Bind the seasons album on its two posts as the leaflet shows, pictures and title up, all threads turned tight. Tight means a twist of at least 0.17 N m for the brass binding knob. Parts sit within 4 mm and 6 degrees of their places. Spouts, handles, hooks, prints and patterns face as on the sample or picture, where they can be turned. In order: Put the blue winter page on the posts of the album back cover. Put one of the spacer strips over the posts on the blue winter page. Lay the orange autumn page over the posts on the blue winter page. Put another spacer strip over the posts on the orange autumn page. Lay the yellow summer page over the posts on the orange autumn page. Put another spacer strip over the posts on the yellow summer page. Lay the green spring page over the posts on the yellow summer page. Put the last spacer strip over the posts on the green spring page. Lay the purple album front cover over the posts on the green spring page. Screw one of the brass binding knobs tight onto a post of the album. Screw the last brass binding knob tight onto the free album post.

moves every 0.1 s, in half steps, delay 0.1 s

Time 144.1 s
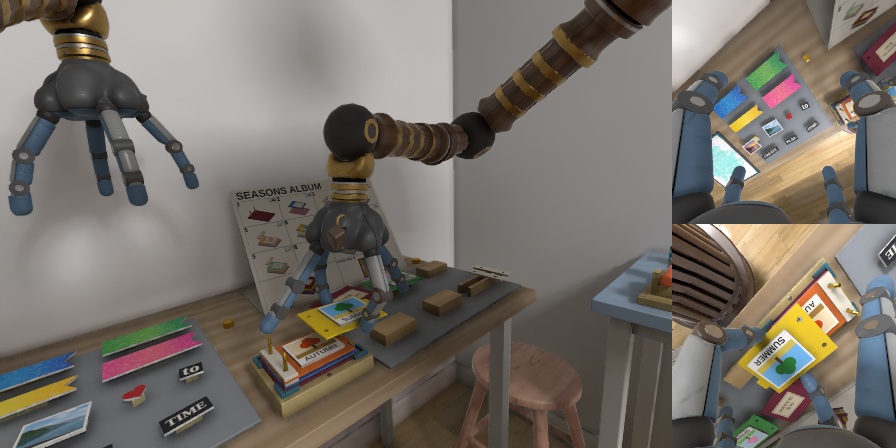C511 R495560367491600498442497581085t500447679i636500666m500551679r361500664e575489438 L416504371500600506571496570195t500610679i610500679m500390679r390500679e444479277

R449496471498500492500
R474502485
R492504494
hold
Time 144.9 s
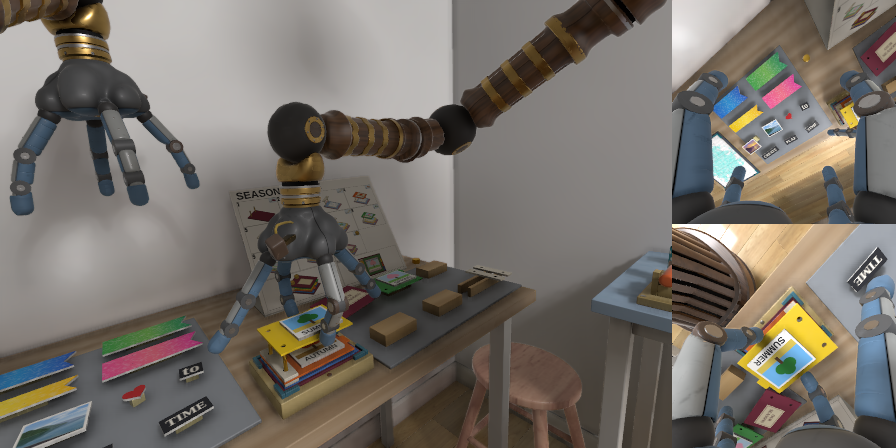C511 R485560362496600497442500582085t500447679i636500666m500551679r361500664e568488432 L417504371500600506571496570195t500610679i610500679m500390679r390500679e444479277

hold
R502498500
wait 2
R502502500
R502504500
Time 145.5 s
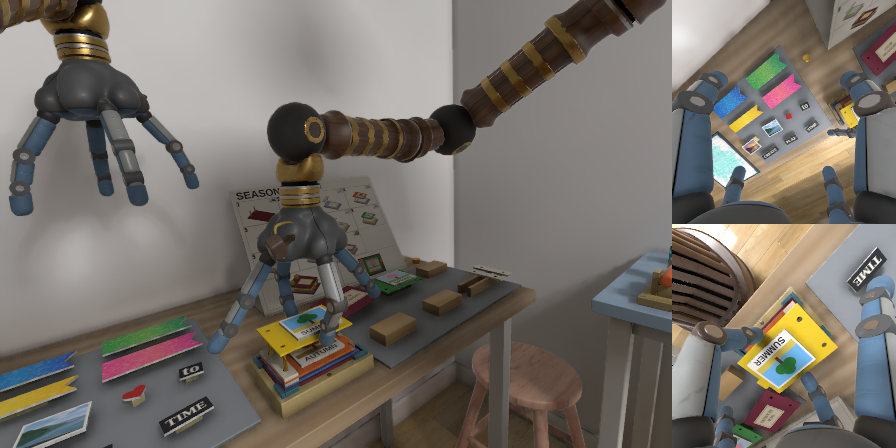C511 R485560362496600497442500582085t500447679i636500666m500551679r361500664e568488432 L416504371500600506571496570195t500610679i610500679m500390679r390500679e444479277

R504504500
R504504500
R502506498
R502510498
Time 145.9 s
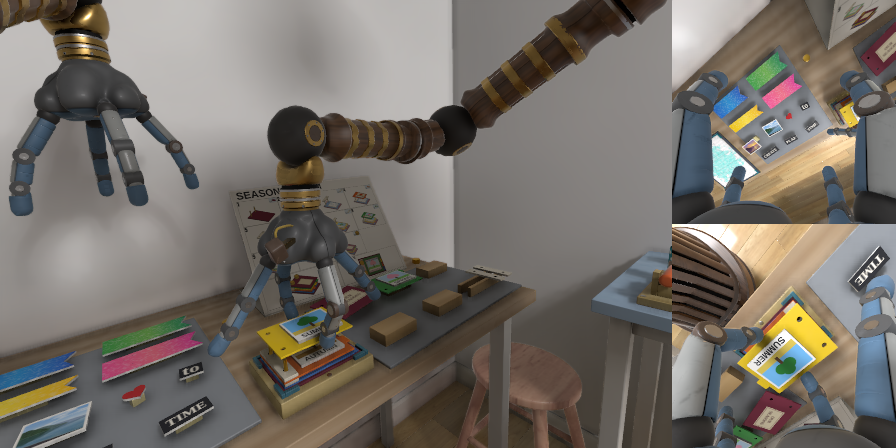C511 R485561362496600497442500582085t500447679i636500666m500551679r361500664e568488431 L416504371500600506571496570195t500610679i610500679m500390679r390500679e444479277

R502512500
R502514500
R504514500
R504514500
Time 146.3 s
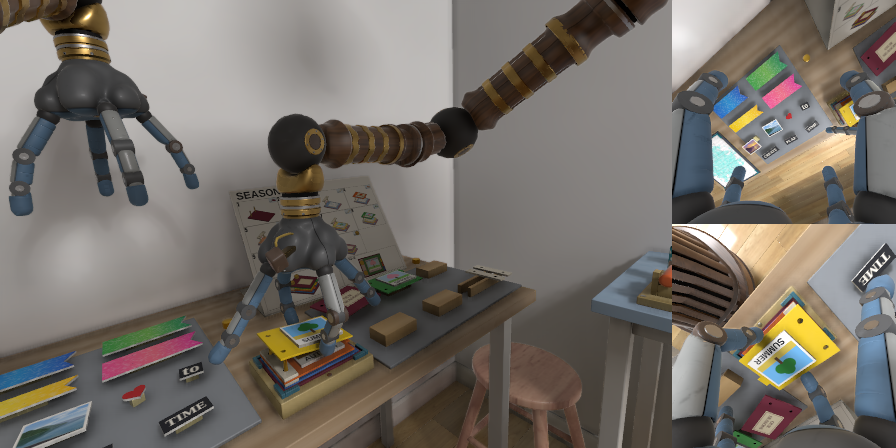C511 R485565362496600497442500582085t500447679i636500666m500551679r361500664e568490431 L416504371500600506571496570195t500610679i610500679m500390679r390500679e444479277

R502514500
R502514500i505500496m500498500
R504508500t500501500i502500499m500499500e496496498
R504502498t500499500i500500501m500501500
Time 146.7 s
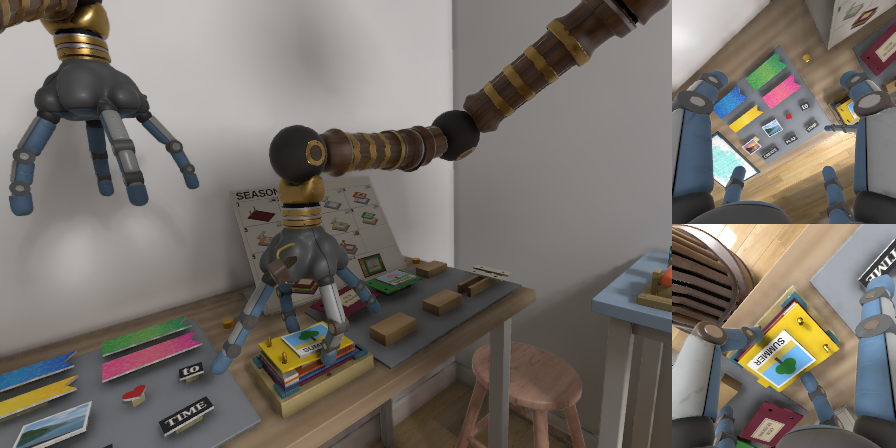C511 R485568362496600497442500582085t500447679i638500665m500552679r361500664e569491430 L416504371500600506571496570195t500610679i610500679m500390679r390500679e444479277

Rt500498500m500501500
Rt500498500i499500501m500502500
R502498500t500497500m500503500
Rt500495500i503500497m500506500r497500498
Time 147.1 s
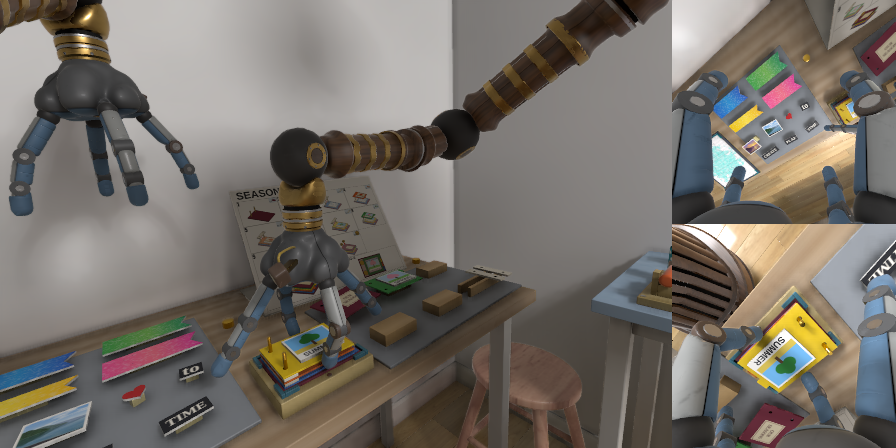C511 R485568362496600497442500582088t500445679i637500666m500553679r361500664e569490430 L416504371500600506571496570195t500610679i610500679m500390679r390500679e444479277

Rt500496500i506500495r495500496
Ri508500494r495500496
Ri506500495r497500497
R504490500i503500497r497500497
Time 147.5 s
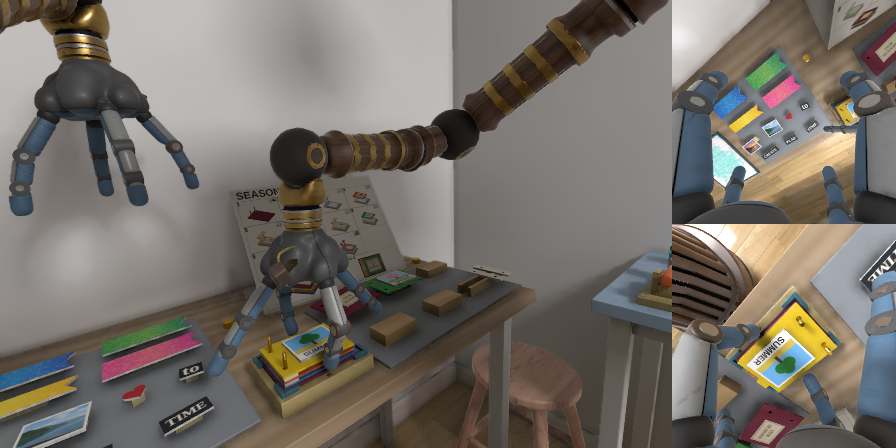C511 R485568362496600497442500582098t500441679i643500660m500559679r357500660e569490430 L416504371500600506571496570195t500610679i610500679m500390679r390500679e444479277

R504482502i502500498r497500497
R512472506500500502500i503500497r495500496
R526466515502502508500i505500496
R551474531504502516500r497500497e557506548
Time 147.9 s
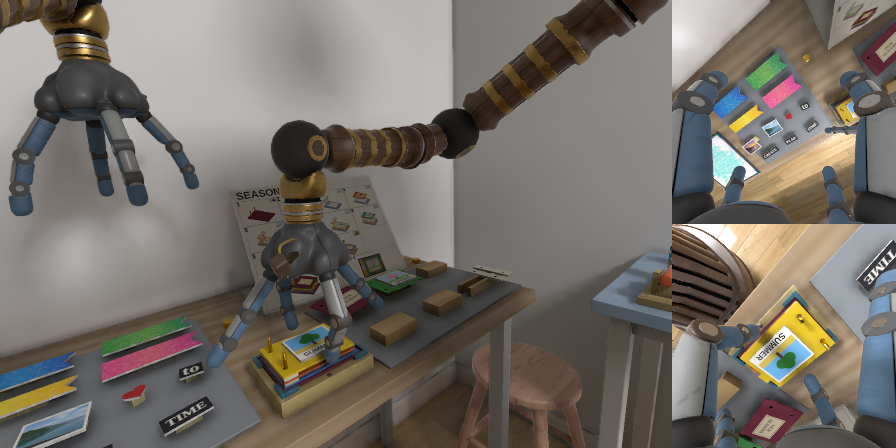C511 R487564363494600497442499582098t500441679i643500660m500559679r355500659e572490434 L416504371500600506571496570195t500610679i610500679m500390679r390500679e444479277

R571484542505500524500i502500498e584508566
R581492550507500528500e600502573
R588498554507500528500e610502567
R592500553507500524500e620504559
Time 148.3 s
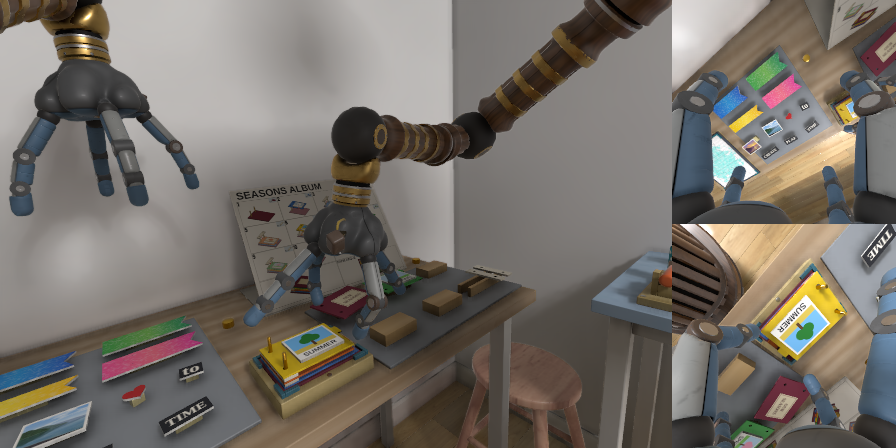C511 R501561373475597501444484582098t500441679i646500658m500559679r354500657e594491450 L417504371500600506571496570195t500610679i610500679m500390679r390500679e444479277

R594502555509500522500e621500551
R592500557508500514500e611488545
R592500557508500504500e597476541
R592500557508500498500e583468538
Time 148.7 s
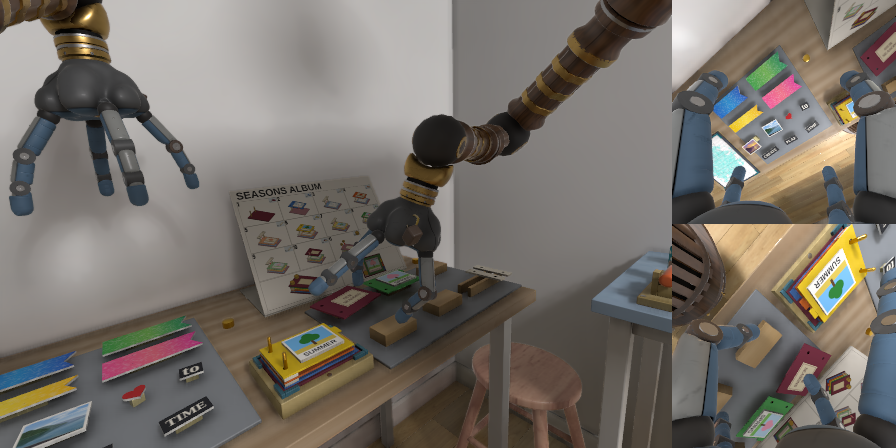C511 R521561386461592506447472580098t500441679i646500658m500559679r354500657e620489461 L417504371500600506571496570195t500610679i610500679m500390679r390500679e444479277

R592500557508502494500e577462534
R592500559508502492500e577458530
R592500559508502492500e577452528
R592502559508502492500e575448526
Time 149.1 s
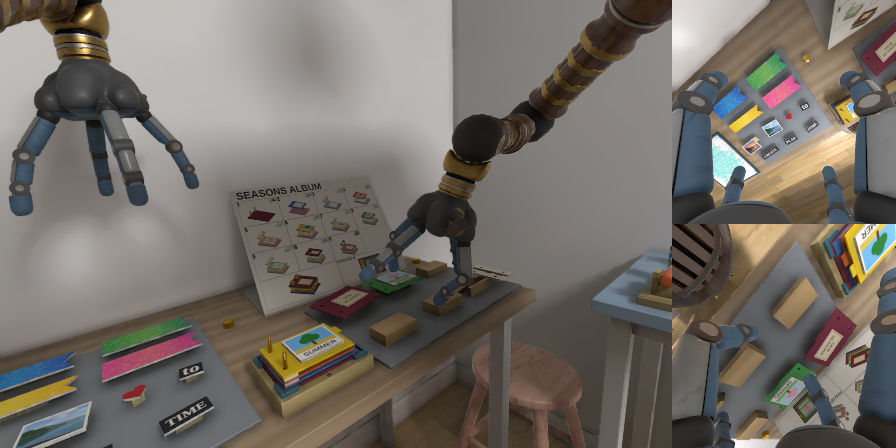C511 R541561400463592512447469579098t500441679i646500658m500559679r354500657e639480468 L416504371500600506571496570195t500610679i610500679m500390679r390500679e444479277

R590502560506500488500e575440526
R590502560497500482500e571430522
R588500562491500476500e563418522
R588502562489500472500e551410523
